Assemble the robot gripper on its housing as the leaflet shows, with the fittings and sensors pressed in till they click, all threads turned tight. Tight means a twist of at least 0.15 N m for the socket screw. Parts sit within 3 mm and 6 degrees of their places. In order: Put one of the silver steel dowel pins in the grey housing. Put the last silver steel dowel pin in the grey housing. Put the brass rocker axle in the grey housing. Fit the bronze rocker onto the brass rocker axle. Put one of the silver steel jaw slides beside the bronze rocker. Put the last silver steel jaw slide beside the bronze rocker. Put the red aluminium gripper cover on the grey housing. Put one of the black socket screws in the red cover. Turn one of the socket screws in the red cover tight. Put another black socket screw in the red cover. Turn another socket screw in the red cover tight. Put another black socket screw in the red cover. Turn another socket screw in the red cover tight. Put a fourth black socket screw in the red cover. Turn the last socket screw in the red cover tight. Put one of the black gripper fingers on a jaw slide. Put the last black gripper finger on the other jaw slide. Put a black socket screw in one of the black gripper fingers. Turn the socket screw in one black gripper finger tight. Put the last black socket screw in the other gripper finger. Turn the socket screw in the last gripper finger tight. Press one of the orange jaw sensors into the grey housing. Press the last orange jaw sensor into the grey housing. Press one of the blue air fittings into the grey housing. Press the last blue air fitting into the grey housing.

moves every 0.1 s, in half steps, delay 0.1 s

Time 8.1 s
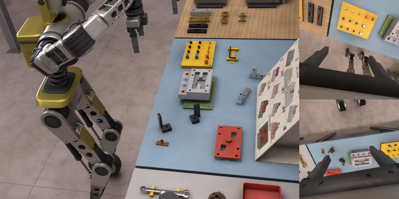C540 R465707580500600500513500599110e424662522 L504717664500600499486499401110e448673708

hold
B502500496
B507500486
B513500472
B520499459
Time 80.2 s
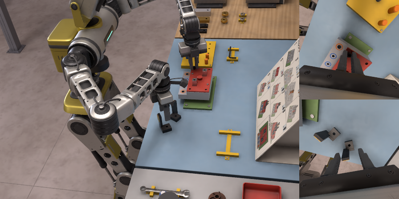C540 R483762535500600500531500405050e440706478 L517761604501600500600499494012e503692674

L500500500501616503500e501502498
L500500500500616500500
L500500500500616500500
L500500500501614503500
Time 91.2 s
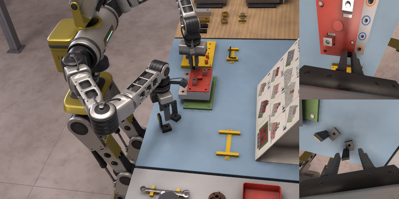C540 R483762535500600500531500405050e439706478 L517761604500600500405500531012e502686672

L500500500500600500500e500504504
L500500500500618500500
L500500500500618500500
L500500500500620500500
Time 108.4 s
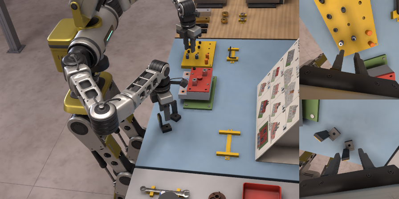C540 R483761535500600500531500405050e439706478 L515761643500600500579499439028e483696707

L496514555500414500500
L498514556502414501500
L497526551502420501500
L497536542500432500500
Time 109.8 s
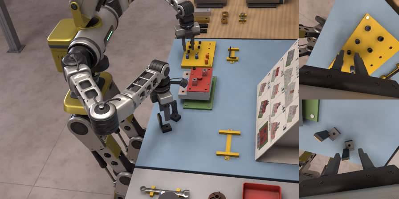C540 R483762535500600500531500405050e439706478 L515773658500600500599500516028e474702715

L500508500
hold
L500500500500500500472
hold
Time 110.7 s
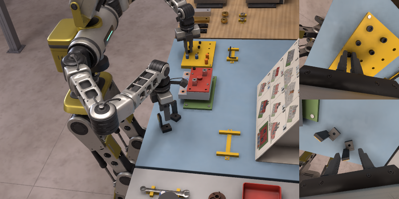C540 R483762535500600500531500405050e439706478 L515775658500600500599500516012e474702715

L502460496500494500500
L506442481500472500500
L511436464500448500500e523474482
L518446449500428500500
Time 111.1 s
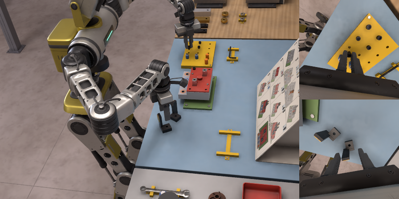C540 R483762535500600500531500405050e439706478 L516764654500600499594500535012e476699713

L519462441500414500500
L520472439500410500500
L520476439500408500500
L521476437500408500500e545478447
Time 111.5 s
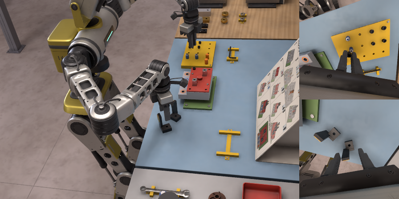C540 R483761535500600500531500405050e440706478 L520757641500600500553500585012e486695704

L521478437500408500500e541474446
L521478437501410498500
L521478437501408498500
L523476438499408497500
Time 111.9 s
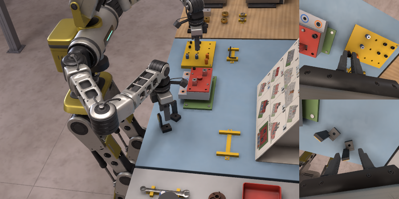C540 R483762535500600500531500405050e440706478 L525752627500600500488500599012e494690692

L520476439498408499500
L520476439498408499500
L521476437500408500500e521476437
L521478437500410500500e517474435
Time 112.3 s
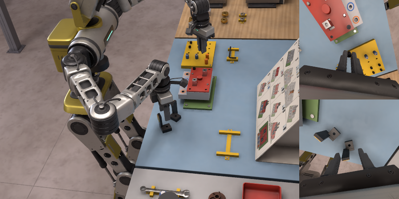C540 R483762535500600500531500405050e440706478 L529747614500600500428500569012e499686679

L520480439501410498500
L518498444501418498500
L515520454498430499500
L509544474498458499500
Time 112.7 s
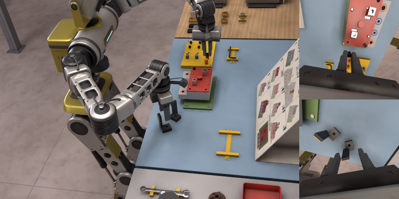C540 R483762535500600500531500405050e440706478 L533746602500600500401500516012e502684667

L504556491
L501550498
L500534500500500500500
L500516500
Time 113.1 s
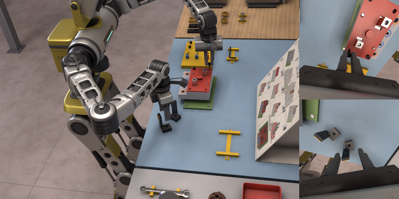C540 R483762535500600500531500405050e440706478 L533756600500600500400500509012e504688665

hold
hold
L499504502
L499510502
L502512501
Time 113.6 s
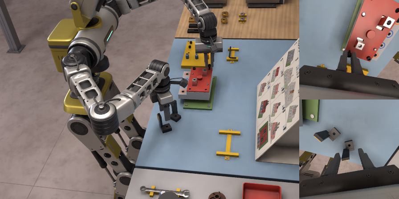C540 R483762535500600500531500405050e439706478 L533758601500600500400500509012e504689665

L502510501
L500506500
hold
hold
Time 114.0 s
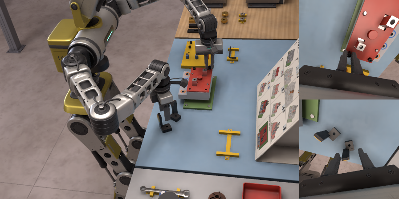C540 R483762535500600500531500405050e439706478 L534759601500600500400500509012e504690665

L498504499
L500508500
hold
L500502500
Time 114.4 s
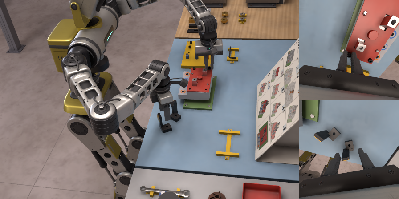C540 R483762535500600500531500405050e439706478 L533760601500600500400500509012e504690665

hold
hold
L502500501500548500500
L502500501500596500500
L502500501500614500500
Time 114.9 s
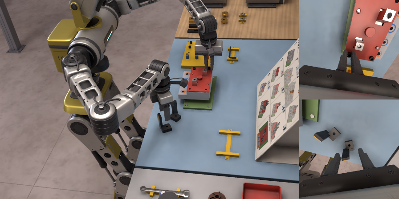C540 R483762535500600500531500405050e439706478 L533760601500600500409500542012e504691665

L502500501500614500500
L502500501500614500500e502500496
L502500501500614500500
L500500500500616500500
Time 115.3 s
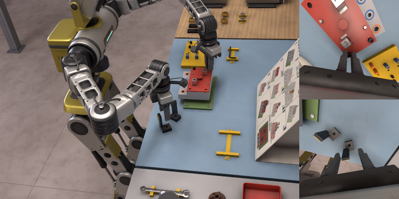C540 R483761535500600500531500405050e439706478 L533761601500600499472501596012e505693666

L500500500500616500500
L500500500502616501500
L500500500502616501500
L500500500500614500500
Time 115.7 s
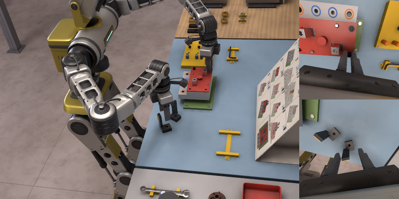C540 R483762535500600500531500405050e440706478 L533761601500600500555500584012e505695666

L500500500500614500500
L500500500500616500500
L500500500500616500500
L500500500500614500500e500500500
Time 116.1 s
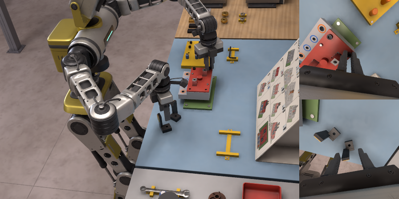C540 R483762535500600500531500405050e439706478 L533761601500600500599500513012e505697666

L500500500500614500500
L500500500500616500500
L500500500502616501500
L500500500502616501500
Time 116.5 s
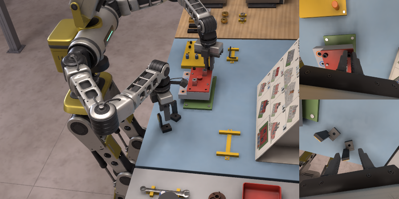C540 R483762535500600500531500405050e439706478 L533761601501600500575500434012e505697666

L500500500501616503500
L500500500499614502500
L500500500500614500500e500496500
L500500500500616500500
